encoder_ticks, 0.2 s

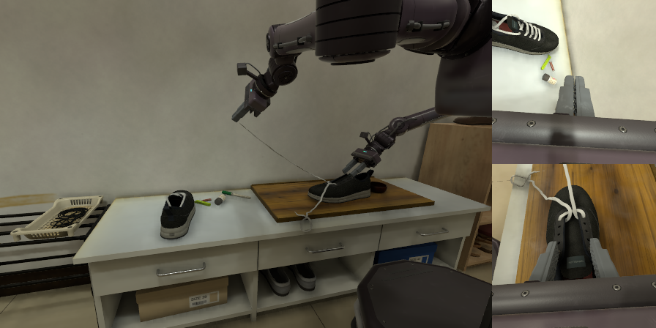R joints 64 32 -99 79 -29 21 -136, 489 28 532, -2 77 -64, 100 3 0, 40. L joints 114 121 -108 129 -56 -40 -12, 410 544 766, 62 45 -64, 77 -23 59, 1. Torso joints 471. Base. Camera -331 704 808, 94 -25 -25, -25 -97 2
2780,2412,922,2948,1717,2283,504,40,3343,3420,816,3516,1413,1590,1913,1,471,0,0,2048

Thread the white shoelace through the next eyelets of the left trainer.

2779,2411,920,2946,1716,2277,504,40,3335,3455,779,3470,1483,1665,1856,0,470,0,0,2048
